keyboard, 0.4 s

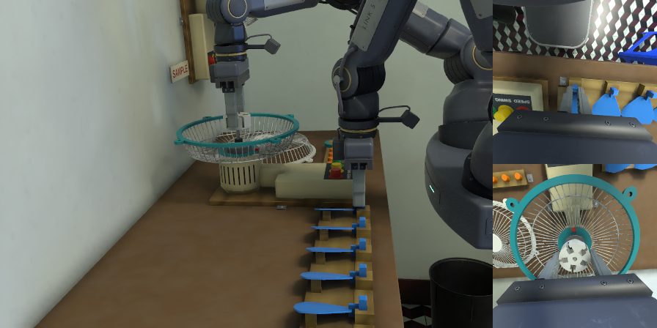R -39 235 1023, 0 100 1, -21 0 -98, 56. L 179 360 844, 0 100 0, -21 0 -98, 9. Base. Camera 407, -2 31 95, 100 8 0

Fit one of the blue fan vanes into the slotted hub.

R> f22 x5 L> x3
